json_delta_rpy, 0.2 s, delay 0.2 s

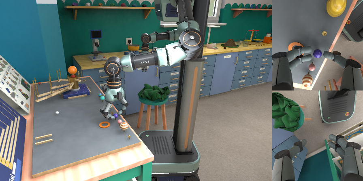R 174 -254 47, 0 -4 -100, 13 99 -3, 60, tips 0 -39 146, 12 38 146, -12 38 146. L 358 471 33, 0 0 -100, -77 -64 0, 27, tips 0 23 130, 12 -21 131, -12 -21 131. Base. Camera 291 1215 477, -3 -92 -39, -100 3 1

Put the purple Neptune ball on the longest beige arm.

{"left": {"grip": 0.13, "thumb": {"thumb_x": 0.0, "thumb_y": 4.7, "thumb_z": 0.2}, "index": {"index_x": 0.0, "index_y": 2.1, "index_z": 0.0}, "middle": {"middle_x": 0.0, "middle_y": 2.1, "middle_z": 0.0}}}
